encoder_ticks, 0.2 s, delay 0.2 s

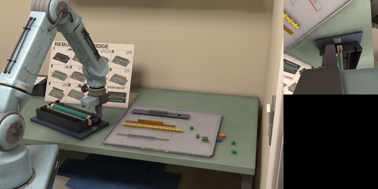R joints -59 36 -3 113 -6 36 83, 320 392 859, 1 0 -100, -62 -78 -1, 0. Torso joints 491. Base. Camera 447 -1078 1529, 3 93 -37, 100 -4 -2
1380,2457,2014,3333,1980,2454,2993,0,491,0,0,2048

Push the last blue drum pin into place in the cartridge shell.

1449,2459,1982,3259,1901,2497,2875,17,491,0,0,2048
